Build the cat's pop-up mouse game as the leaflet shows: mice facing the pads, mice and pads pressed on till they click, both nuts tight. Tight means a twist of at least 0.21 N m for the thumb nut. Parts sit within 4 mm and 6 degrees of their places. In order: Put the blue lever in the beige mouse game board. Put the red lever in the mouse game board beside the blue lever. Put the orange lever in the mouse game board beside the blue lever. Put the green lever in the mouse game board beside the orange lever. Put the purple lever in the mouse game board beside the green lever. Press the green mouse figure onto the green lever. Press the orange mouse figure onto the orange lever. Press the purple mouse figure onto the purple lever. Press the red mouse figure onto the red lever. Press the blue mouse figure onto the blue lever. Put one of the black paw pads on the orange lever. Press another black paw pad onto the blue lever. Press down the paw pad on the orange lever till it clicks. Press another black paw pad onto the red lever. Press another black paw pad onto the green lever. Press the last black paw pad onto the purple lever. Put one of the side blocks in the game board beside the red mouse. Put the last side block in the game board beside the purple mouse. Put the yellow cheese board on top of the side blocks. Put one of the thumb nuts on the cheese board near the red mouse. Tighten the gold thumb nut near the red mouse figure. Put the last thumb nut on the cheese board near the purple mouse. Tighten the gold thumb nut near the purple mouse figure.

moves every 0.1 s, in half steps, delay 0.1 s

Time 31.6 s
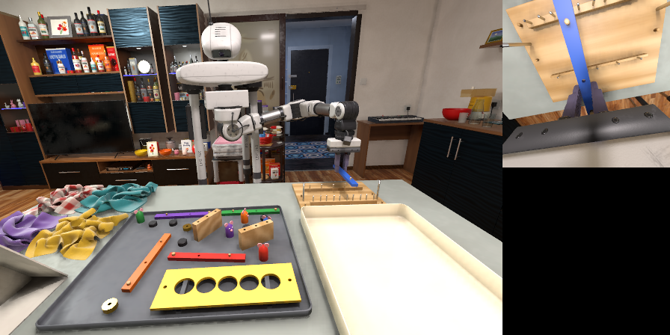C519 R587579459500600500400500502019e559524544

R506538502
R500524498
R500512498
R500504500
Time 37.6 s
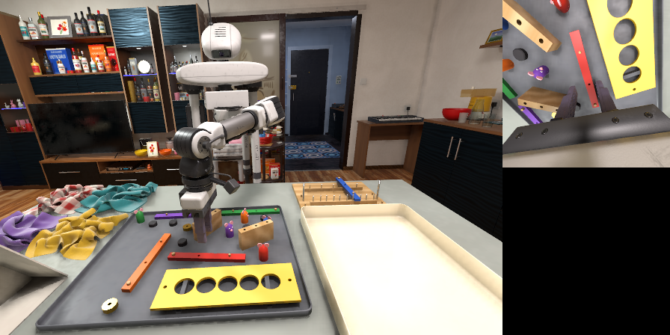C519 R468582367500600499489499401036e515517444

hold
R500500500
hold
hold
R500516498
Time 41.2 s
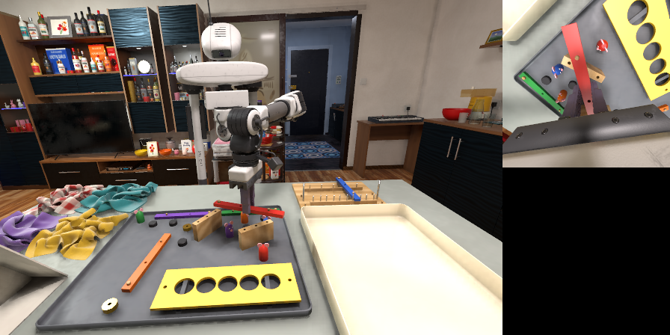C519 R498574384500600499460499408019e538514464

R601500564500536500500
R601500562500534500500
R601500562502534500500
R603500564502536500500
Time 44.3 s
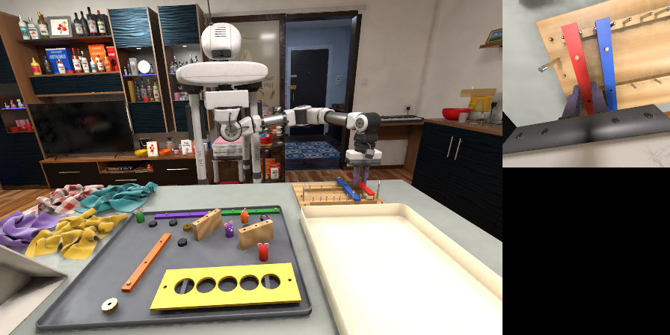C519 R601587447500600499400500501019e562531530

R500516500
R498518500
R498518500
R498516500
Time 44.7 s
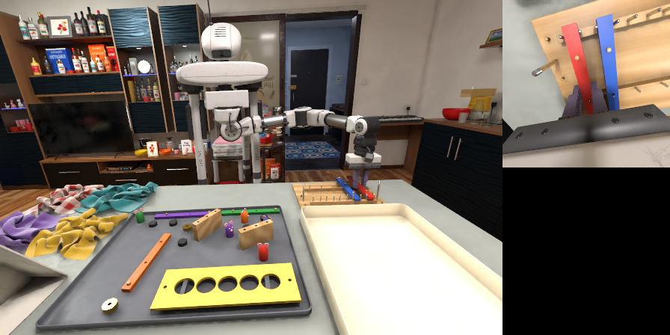C519 R601591447500600499400500501019e563532530

hold
R498504500500500500500
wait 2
R498504500500500502514
R498504500500500502512
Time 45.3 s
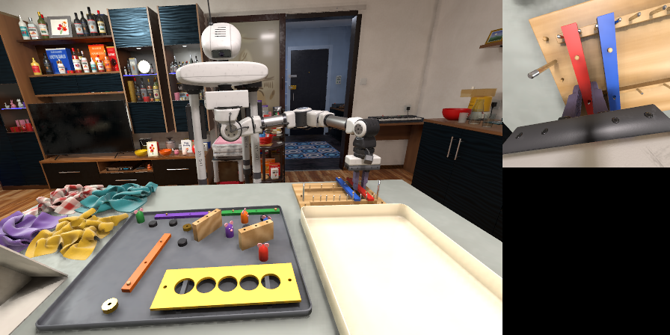C519 R601592447501600499400501501019e563533530

hold
hold
hold
hold
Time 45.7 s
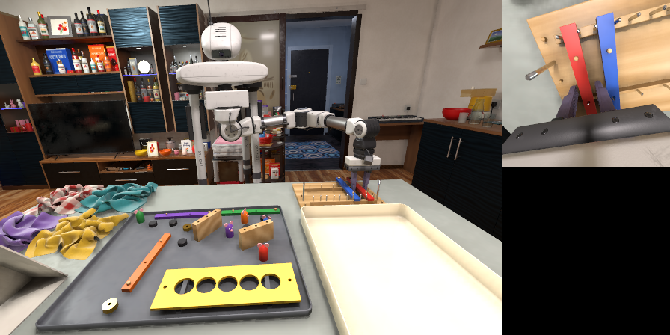C519 R601593447500600499400500501031e563534530

hold
hold
R500482500
R500462500
R498438498
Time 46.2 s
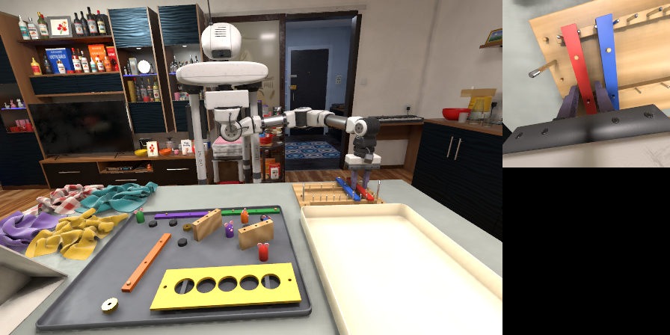C519 R601590447500600499400500501031e563533530

R486426493500502498505
R451434475500510500500
R414452459500520500500
R395474450500534500500
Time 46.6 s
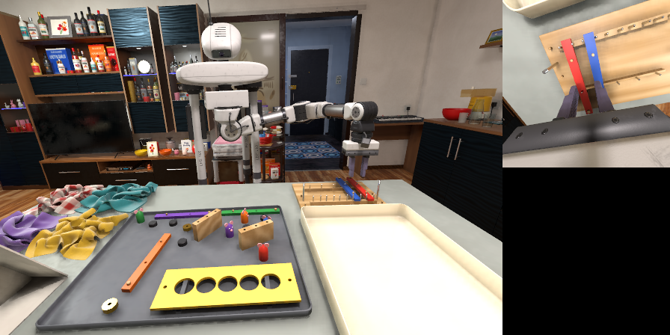C519 R594576444500600499400500506031e562526529

R389490448500544500500
R387500448500554500500
R385500448500558500500
R385500448500560500500
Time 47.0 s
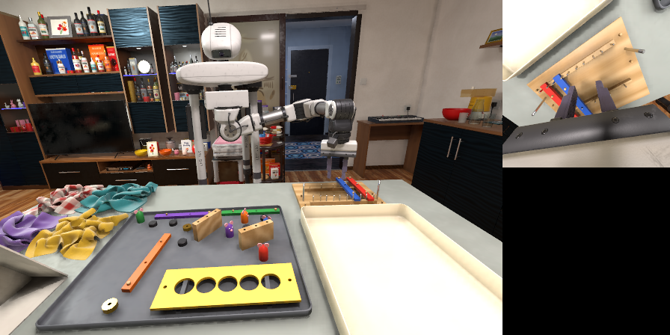C519 R569574433501600499409501541036e562523524

R387500448500560500500
R387500446500560500500
R387500446500560502500
R387500448500560502500
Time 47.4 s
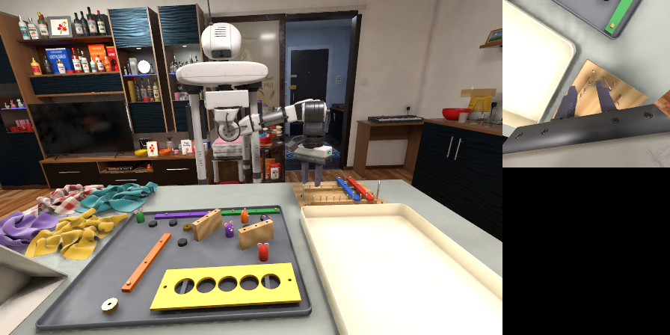C519 R545574421501600499436502576036e561523512

R387500448500560500500
R387500448500560500500
R389500448500560500500e473508410
R389500448500560500500e467510408
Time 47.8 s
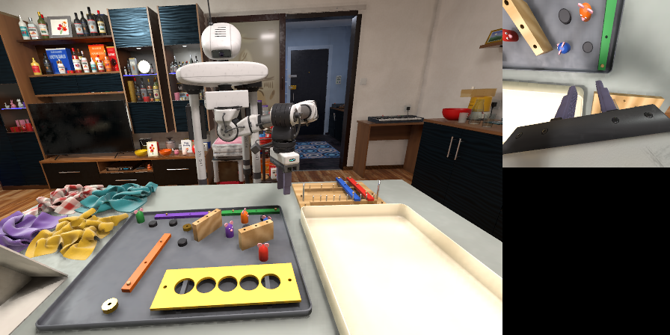C519 R520574409500600499476501597036e558523495

R387500448500560500500
R387500448500560500500
R387502448500560500500
R387500448500560500500
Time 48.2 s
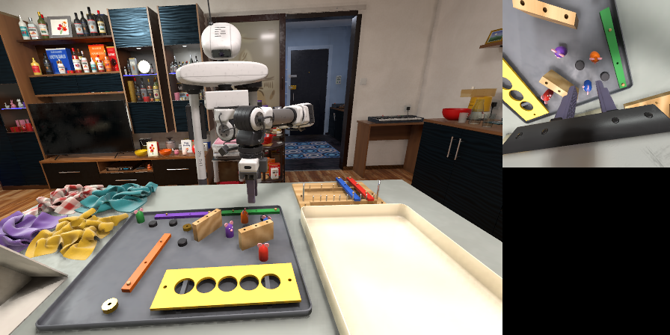C519 R496574398500600499521500598036e549525474

R387500448500560500500
R387500448498560500500
R387500448498560500500
R387500448500560500500
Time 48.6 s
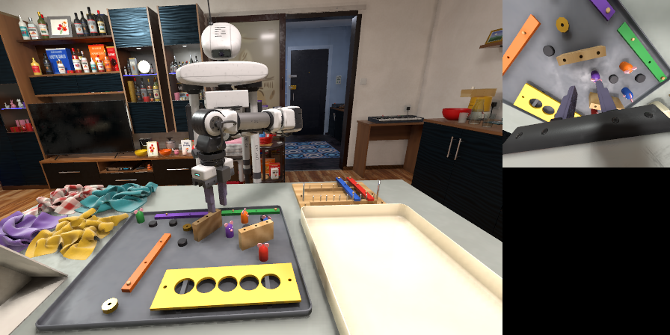C519 R471574386500600499562500579036e534525455

R387500446500560500500
R387502446498560500500
R391506448498560500500
R404514457500560500500
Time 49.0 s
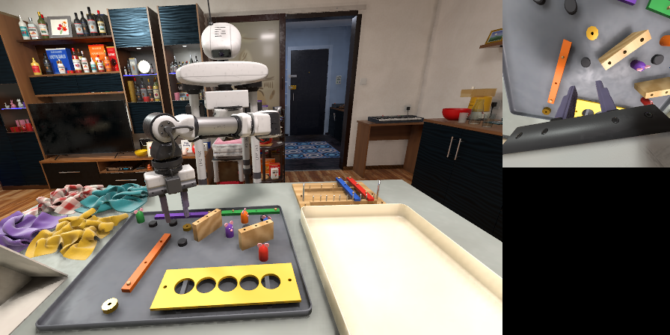C519 R446574375500600499590500543036e513527440

R424524464500558500500
R451532475498552500500
R473534484498544500500
R488528493500534500500
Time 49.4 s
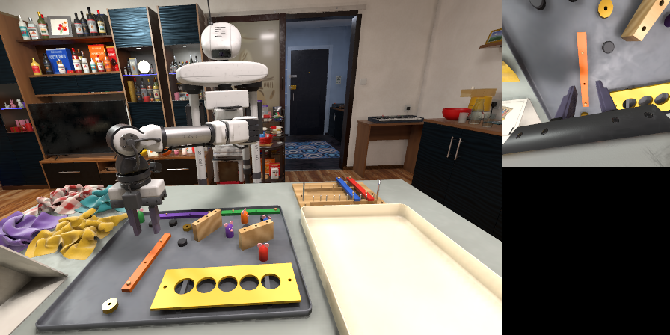C519 R432580368501600499600499503036e495530433

R496520498500522500500
R500510498498510502500
hold
R500500500500500500500
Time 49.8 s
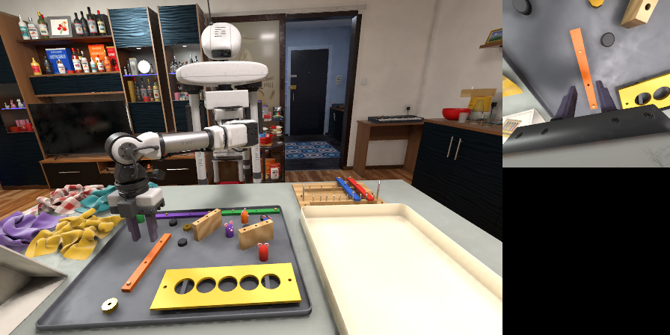C519 R431583368500600499599500489036e494532433

hold
hold
hold
R502514502
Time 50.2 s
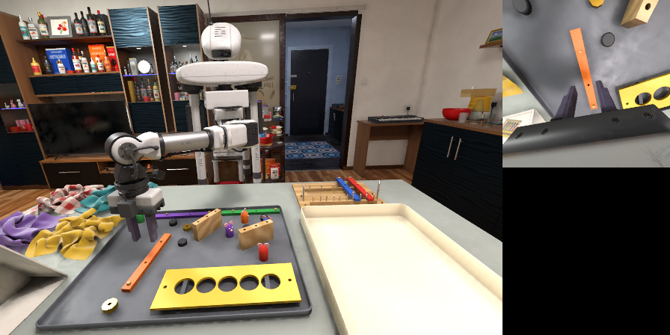C519 R431583368500600499599500489036e494532433

R502530504502500500500
R502540504
R500542502
R500542500
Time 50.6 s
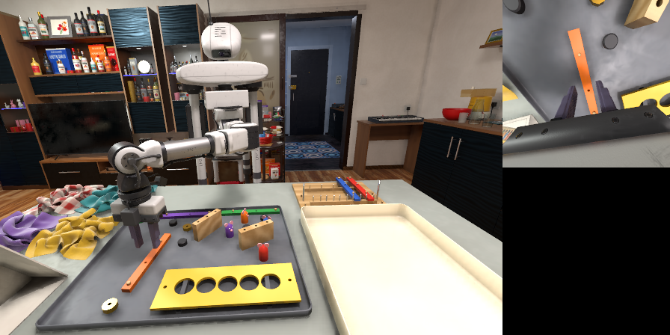C519 R431590368500600500599500489036e494535433

R500540500
R500532500
R498522500
hold
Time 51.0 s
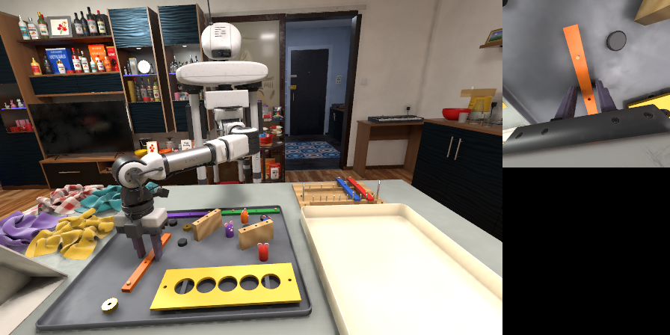C519 R431597368500600500599500489036e495539433

R500504500
hold
hold
hold
R500500500500500500464
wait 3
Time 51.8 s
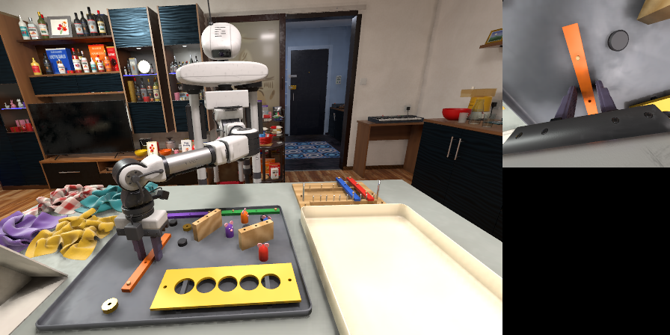C519 R431598368500600500599500489035e494540433

hold
hold
R500492500
R500480500
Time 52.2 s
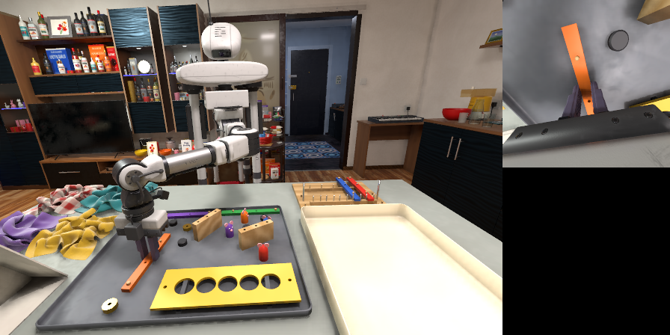C519 R431598368500600500599500489019e495540433

R500458500
R500438500
R510420505500494500500
R525408513502482500500
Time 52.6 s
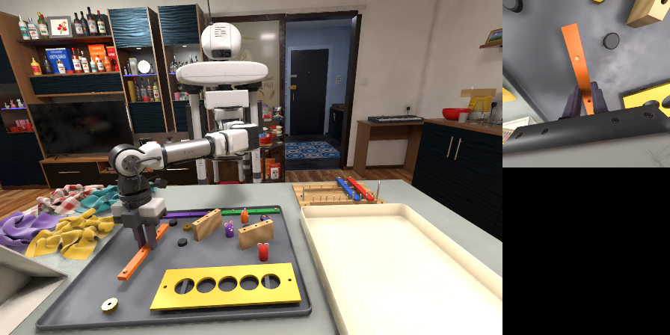C519 R431588368500600500599500490019e494535433

R551420527502468500500
R580452542500454500500
R599480552500444500500
R605494556502436502500e607498552
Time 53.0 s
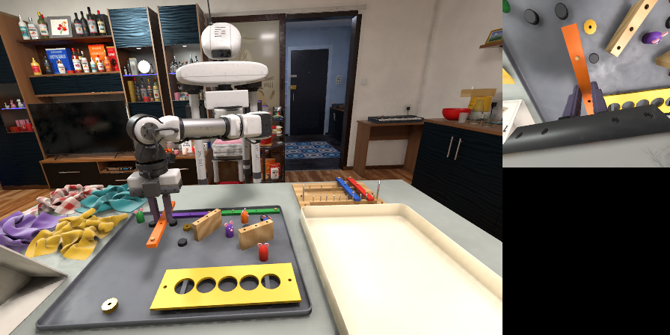C519 R444574375500600499599500517019e505527437

R605498558502430502500e605504560
R607502558502428500500
R605500558502430500500
R605500558502430500500
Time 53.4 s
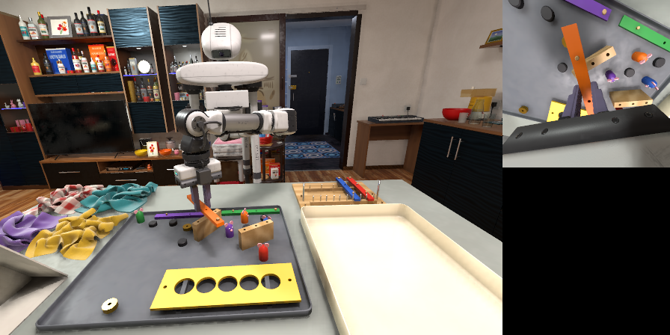C519 R467573388499600500578501563019e528526450

R605500556500428500500
R607502556500428500500
R605502556502430500500
R605500556502430500500
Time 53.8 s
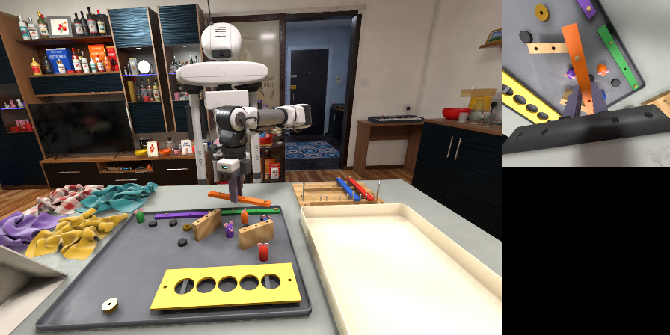C519 R490574400499600499535501594019e545525468

R605500556502430500500
R605500558500430500500
R605500558500430500500
R605500556502430500500
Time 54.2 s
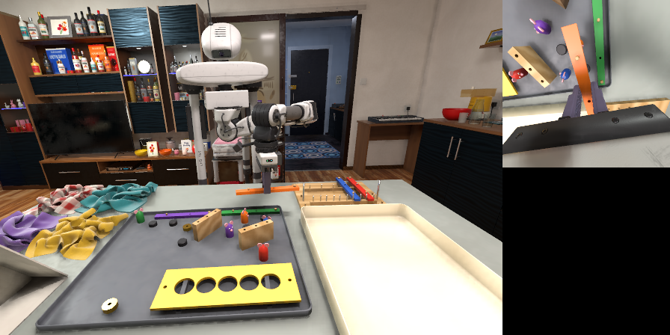C519 R512574412499600499483501598019e556523489

R603500556502430500500
R605500556500430498500
R605500556500430498500
R605500556500430500500
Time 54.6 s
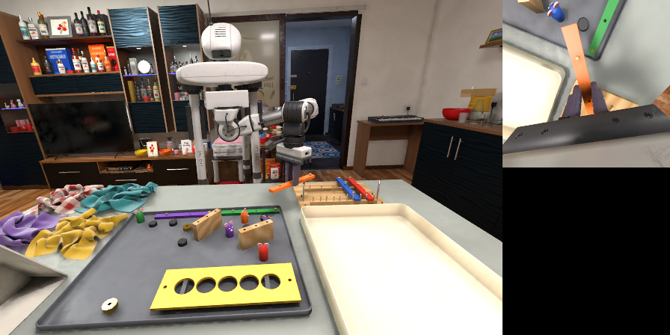C519 R535574425500600499435501576019e561522510

R605500556500430500500
R605500556502430500500
R605502556502436500500
R603506556500444498500
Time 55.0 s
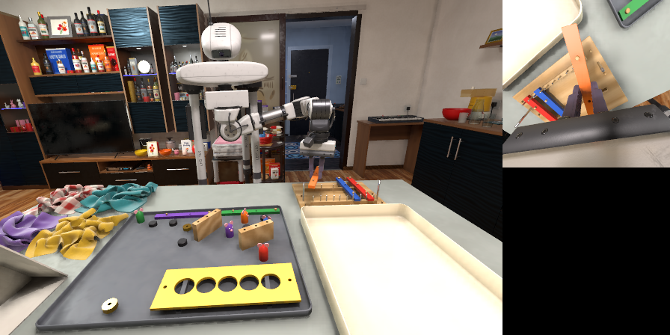C519 R558574437499600499406500533019e561521526

R593516551500454498500
R574532540500468498500
R549542525500480500500
R523544513
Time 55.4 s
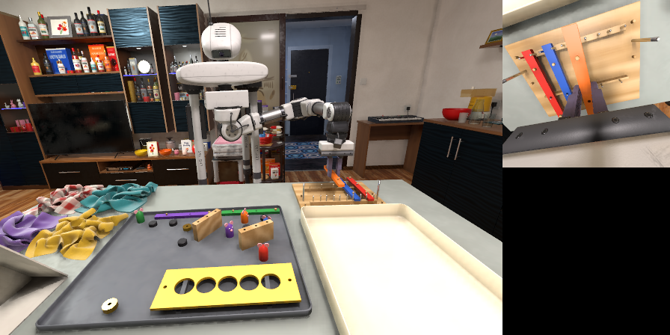C519 R576579447500600499400500503019e560522536

R508536504
R502526500
R500514500
hold
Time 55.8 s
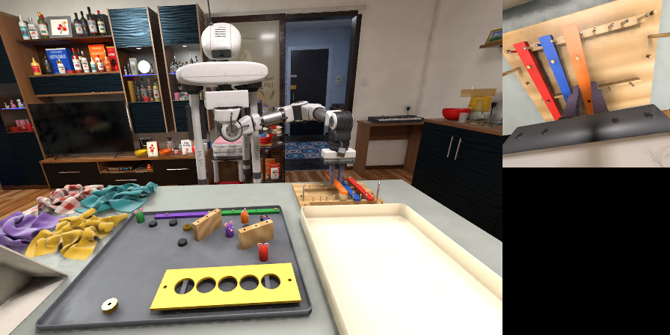C519 R578586448500600499400500501019e561526537

hold
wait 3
R500506498
R500512498
R500514500
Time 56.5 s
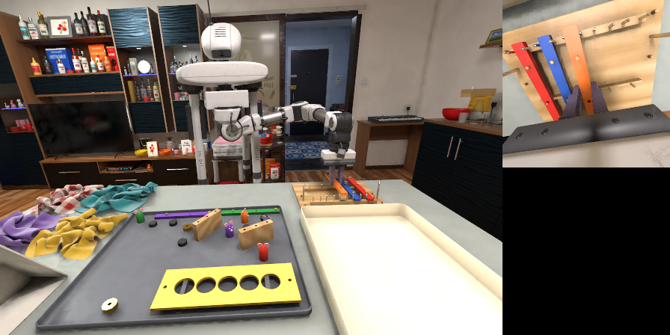C519 R578587448500600499400500501019e561527537

R500514500
R500516500
R500518500
R500518500
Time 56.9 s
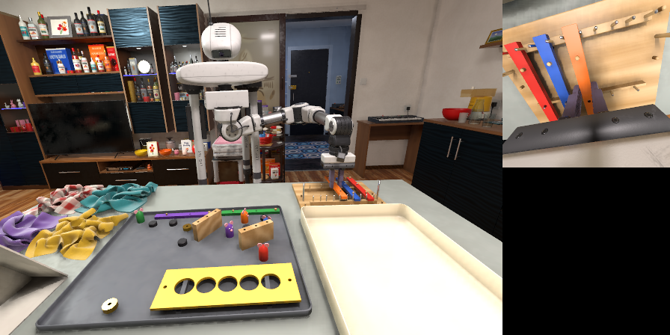C519 R578590448500600499400500501019e561528537

R500516500
hold
R500504500
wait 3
R500502500500500500514
R500502500500500500512
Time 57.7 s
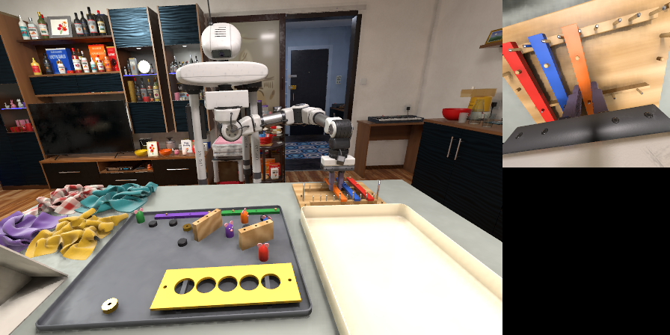C519 R578592448500600499400500501019e561529537

hold
hold
hold
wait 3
R500482500
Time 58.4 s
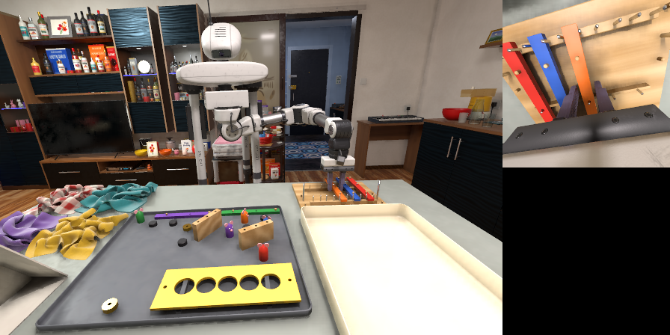C519 R578592448500600499400500501031e561529537

R500462500
R496440500
R484428495500500500484
R451434485
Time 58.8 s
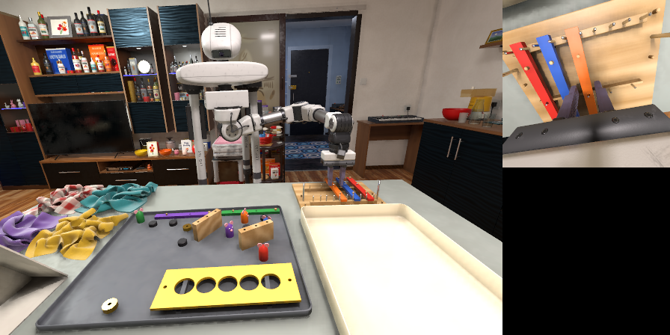C519 R578585448500600499400500501031e561526537

R413452475
R393474470e499482476
R388490468
R386500468502498502500
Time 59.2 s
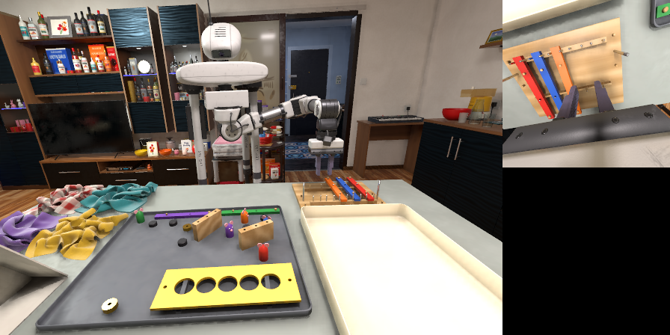C519 R562574443501600499400501502031e560519534

R386500468
R386500468
R386500470
R388500470
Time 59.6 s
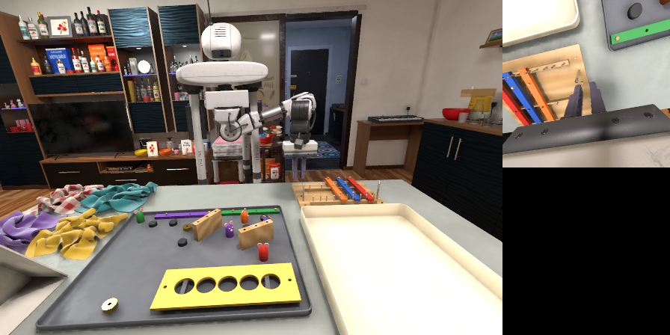C519 R537574436500600500400500501015e560516524

R388500468500498500500
R386500468
R386500468e487506409
R386500468e485524401
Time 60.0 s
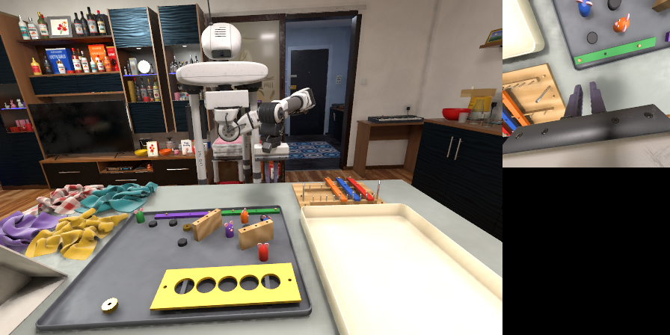C519 R512574429501600500400501500015e557511507

R390504470e475514402
R401512474
R419522477500498500500
R445530485
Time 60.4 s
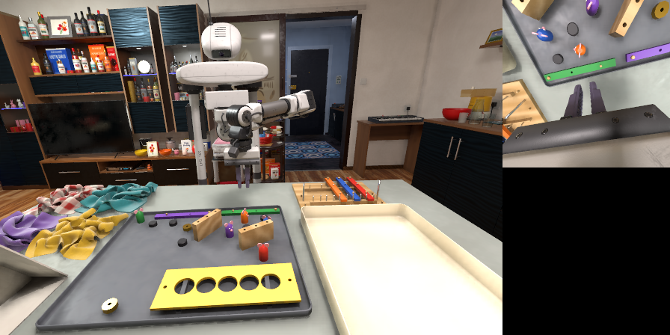C519 R489575423500600500400500500015e552513487

R466532490
R484528495500500502500
R494520500
R500510500
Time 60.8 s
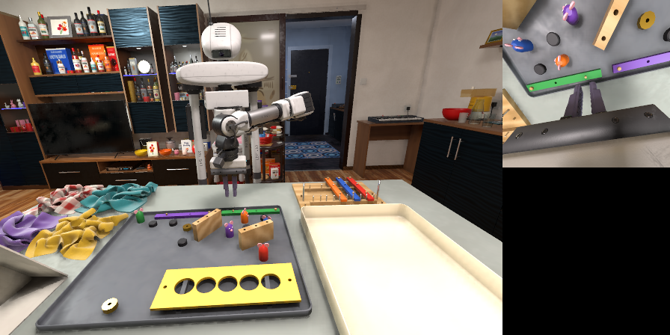C519 R480582420500600500400500499015e549515479

hold
hold
hold
hold
R502512498
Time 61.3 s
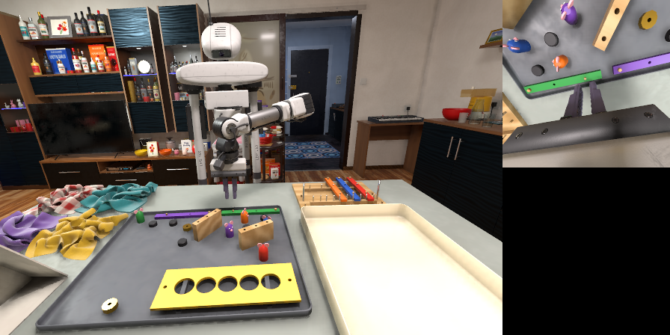C519 R480583420500600500400500499015e549516478

R504526496
R504536498
R502538500498500500500
R500538500
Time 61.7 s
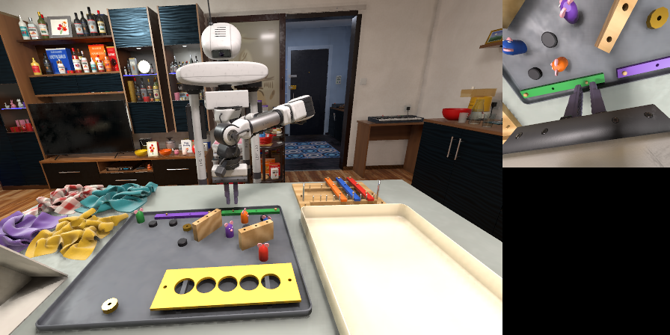C519 R481589420500600500400500499015e549518478

R500536500
R500528500
R500518500
R500510500
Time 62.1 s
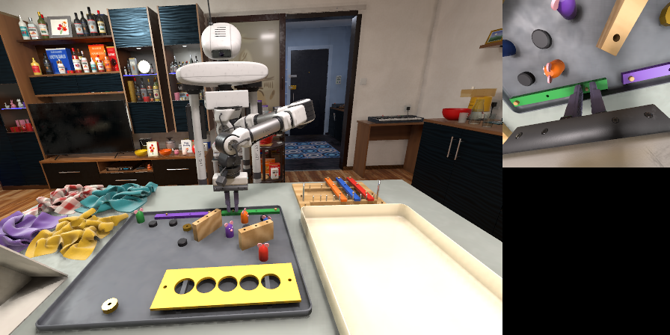C519 R481596420500600499400500499015e550521477

hold
hold
R500498500500500500485
hold
hold
